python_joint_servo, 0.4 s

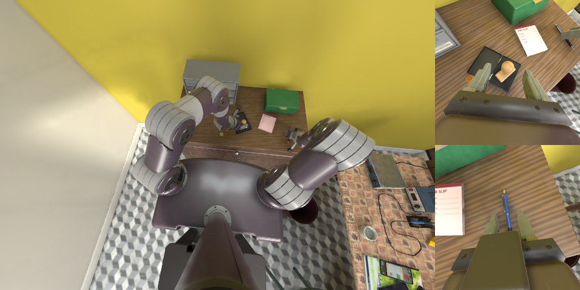R joints 39 45 79 38 -51 -21 24, 461 -428 27, 58 -10 -81, -17 -99 0, 41. L joints -29 44 50 78 161 37 4, 468 -92 106, 49 -50 -71, -71 -70 0, 68. Torso joints 926. Camera 0 3 884, 36 4 -93, 11 -99 0
right.servo_j([0.672, 0.778, 1.370, 0.668, -0.881, -0.371, 0.425])
right.gripper.move(0.041)
left.servo_j([-0.513, 0.760, 0.874, 1.365, 2.811, 0.651, 0.065])
left.gripper.move(0.068)
torso.move(0.926)

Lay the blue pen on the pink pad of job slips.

right.servo_j([0.667, 0.835, 1.350, 0.629, -0.873, -0.367, 0.414])
right.gripper.move(0.000)
left.servo_j([-0.277, 0.584, 0.970, 1.571, 2.618, 0.770, 0.010])
left.gripper.move(0.089)
